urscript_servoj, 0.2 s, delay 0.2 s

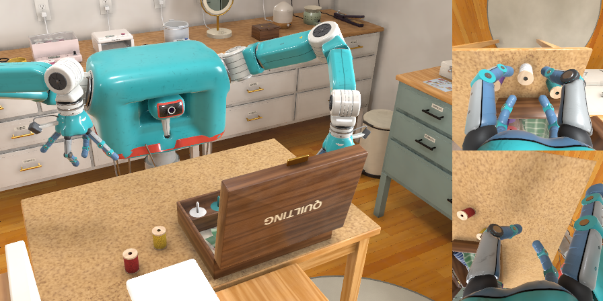R joints 106 86 -76 122 -64 94 94, 364 -296 199, 2 0 -100, -82 57 -1, 29, tips 0 -21 123, 96 0 108, 0 21 123, -96 0 109. L joints 111 66 -113 83 -62 73 76, 534 354 89, 0 0 -100, 67 74 0, 62, tips 0 37 123, 38 0 123, 0 -38 123, -38 0 123. Torso joints 340. Base. Camera 1425 -346 794, -80 33 -50, 39 92 0
servoj([1.8473, 1.4991, -1.3180, 2.1224, -1.1096, 1.6398, 1.6447]) # right
rq_move(197) # right
set_thumb([0.000, -0.021, 0.123]) # right
set_index([0.096, 0.000, 0.108]) # right
set_middle([0.000, 0.021, 0.123]) # right
set_ring([-0.096, 0.000, 0.109]) # right
servoj([1.9306, 1.1563, -1.9805, 1.4431, -1.0905, 1.2665, 1.3227]) # left
rq_move(130) # left
set_thumb([0.000, 0.037, 0.123]) # left
set_index([0.038, 0.000, 0.123]) # left
set_middle([0.000, -0.038, 0.123]) # left
set_ring([-0.038, 0.000, 0.123]) # left
set_torso([0.340])
set_base([0.000, 0.000, 0.0000])

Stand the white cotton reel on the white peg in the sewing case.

servoj([1.8490, 1.4986, -1.3172, 2.1212, -1.1082, 1.6416, 1.6450]) # right
rq_move(196) # right
servoj([1.8846, 1.1295, -2.0305, 1.4732, -1.1051, 1.1596, 1.3440]) # left
rq_move(165) # left
set_thumb([0.000, 0.027, 0.123]) # left
set_index([0.030, 0.000, 0.123]) # left
set_middle([0.000, -0.029, 0.123]) # left
set_ring([-0.028, 0.000, 0.123]) # left
set_base([0.000, 0.000, -0.0002])
